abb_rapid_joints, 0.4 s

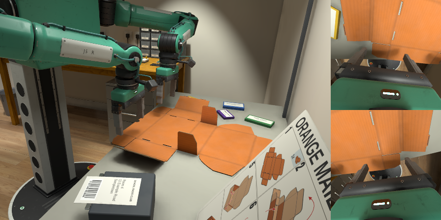R joints 90 28 -105 108 86 -72 70, 513 -57 866, -1 6 -100, 17 -98 -6, 110. L joints 77 53 -92 123 77 -80 81, 467 199 868, 2 -7 -100, 18 -98 7, 110. Torso joints 616. Base. Camera 1009 -572 1213, -53 75 -39, 81 59 3
T_ROB_R: MoveAbsJ [89.5,27.9,-104.7,107.8,85.8,-72.3,70.3], vmax, fine, tool0;
T_ROB_R: g_MoveTo 109.7;
T_ROB_L: MoveAbsJ [77.4,52.5,-91.8,123.0,77.1,-80.1,81.5], vmax, fine, tool0;
T_ROB_L: g_MoveTo 109.9;
Set_torso [615.8];
Set_base [0.0,0.0,0.0];

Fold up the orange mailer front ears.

T_ROB_R: MoveAbsJ [88.1,28.2,-106.5,109.8,83.3,-71.2,72.7], vmax, fine, tool0;
T_ROB_L: MoveAbsJ [75.1,52.3,-93.2,124.5,74.2,-79.4,83.6], vmax, fine, tool0;
Set_torso [613.2];
Set_base [-0.1,-0.1,0.0];
